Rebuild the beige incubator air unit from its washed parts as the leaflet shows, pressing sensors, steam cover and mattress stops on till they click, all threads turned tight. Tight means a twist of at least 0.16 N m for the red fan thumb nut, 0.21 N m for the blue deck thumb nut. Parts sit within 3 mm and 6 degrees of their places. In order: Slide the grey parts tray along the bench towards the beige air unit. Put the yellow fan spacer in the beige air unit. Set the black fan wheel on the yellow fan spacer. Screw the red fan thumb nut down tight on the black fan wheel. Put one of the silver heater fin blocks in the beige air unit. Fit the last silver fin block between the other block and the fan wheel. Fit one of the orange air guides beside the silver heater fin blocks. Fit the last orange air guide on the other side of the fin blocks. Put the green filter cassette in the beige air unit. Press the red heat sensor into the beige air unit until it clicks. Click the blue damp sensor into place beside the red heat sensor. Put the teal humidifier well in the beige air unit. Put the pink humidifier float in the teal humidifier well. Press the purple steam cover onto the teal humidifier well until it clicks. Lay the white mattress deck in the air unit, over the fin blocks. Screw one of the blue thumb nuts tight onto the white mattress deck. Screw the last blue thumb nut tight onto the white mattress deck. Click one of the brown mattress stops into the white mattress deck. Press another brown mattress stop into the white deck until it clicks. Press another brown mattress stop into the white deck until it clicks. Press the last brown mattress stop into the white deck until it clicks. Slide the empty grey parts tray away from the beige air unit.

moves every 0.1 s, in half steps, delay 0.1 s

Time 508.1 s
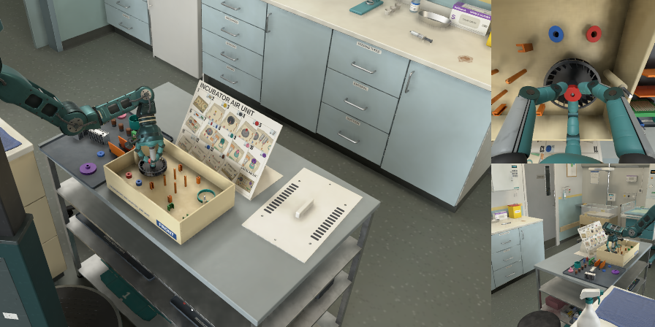C540 R424803611500600500475500597020t500481652i515509651m484509651e366743587

hold
hold
hold
R500492500t500524487i472484480m529484480
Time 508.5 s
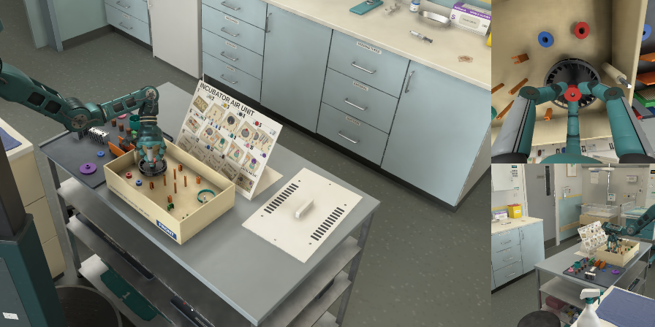C540 R424803611500600500489500599020t500482651i515509651m484509651e369740589

Rt500499500i499500500m501500500
Ri501500500m499500500
Rt500499500i501500500
R498496500t500499499i500500499m499501499
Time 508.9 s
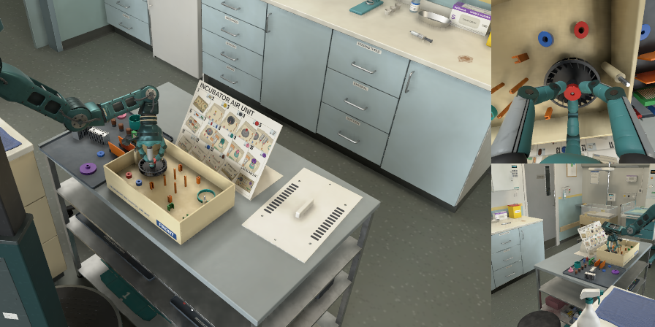C540 R424802611500600500490500600025t500478652i518510652m482510652e370739589

R498498500500500500500t500499499i501500499m498501499
R498496500500490500500t500492499i508505499m492505500
R498494498500480500500t500484500i515509500m487507501
R498488498500470500500t500485501i515508501m487507501
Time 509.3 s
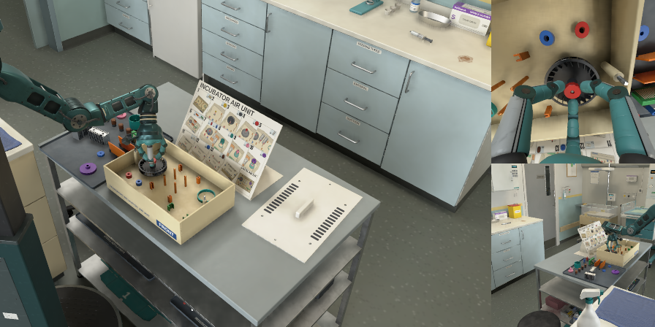C540 R424802611500600500486500599034t500474651i521512651m478513652e369740589

R498480500500468500500t500491501i509505501
R498464502502476498500
R495452507503488494500m498501500
R481444524507488487500
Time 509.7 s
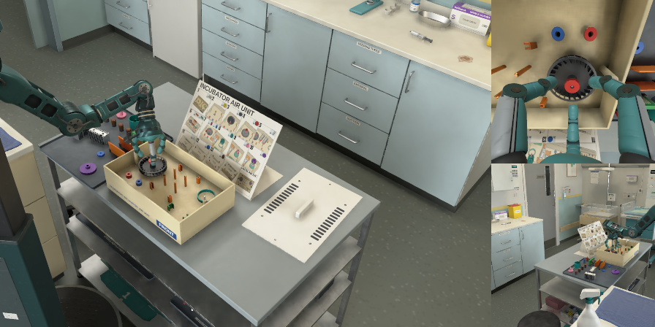C540 R424796611501600501468499595059t500462653i532519652m468519652e366743587

R465446544510482483500
R449468568510474485500
R441496581509468487500
R433518588507464489500
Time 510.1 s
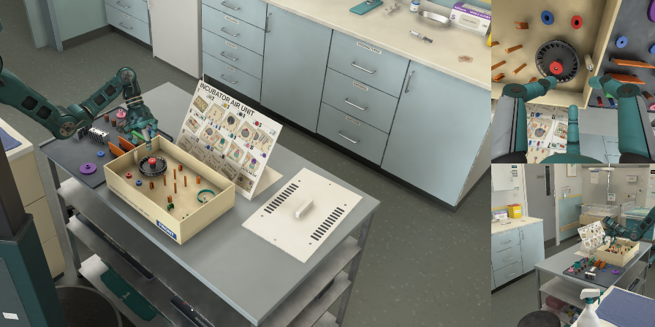C540 R415788624512599509452498588059t500462653i533519652m467519652e356748588

R431524586505462491500
R427524583503464494500
R422522579504464496500
R418524574502464498500
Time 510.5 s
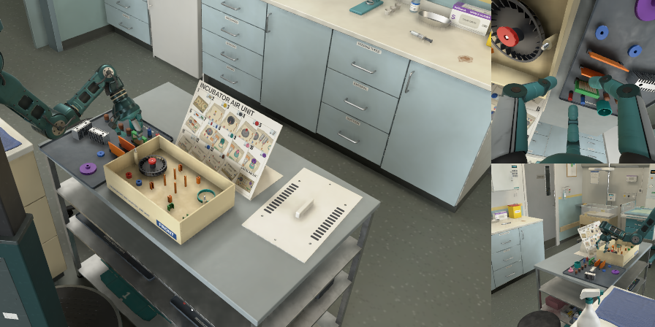C540 R402792639514598515433499574059t500462653i533519652m467519652e348749589

R413524570500464500500
R411522566500464500500
R410522562500464500500
R406524557498462500500
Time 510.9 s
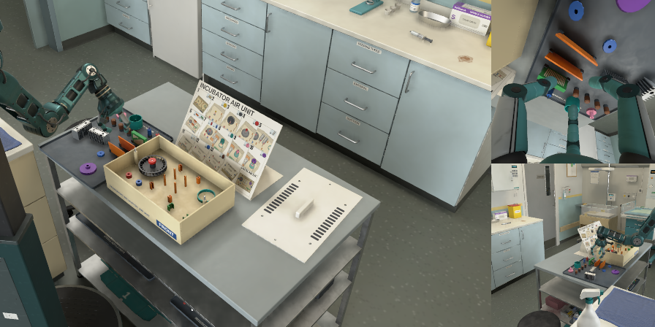C540 R384797654511598518416500555059t500462653i533519652m467519652e340750592

R403524551498464500500
R401522547496464500500
R398522544494464501500
R396522540490464503500
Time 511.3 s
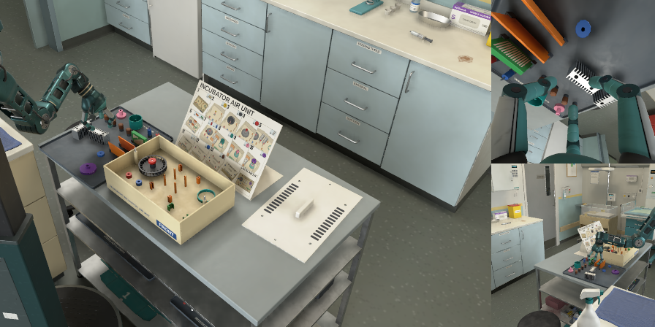C540 R364802664507598517405501531059t500462653i533519652m467519652e333750595

R397522536488466503500
R409524528484468504500
R424524525482474504500
R451524515482484504500
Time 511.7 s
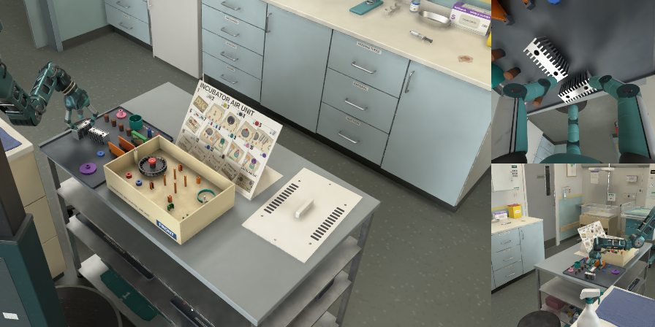C540 R344807671502600508400501508059t500462653i533519652m467519652e326747600

R477518509486492504500
R496510502
R500502500498500500500
R502500498
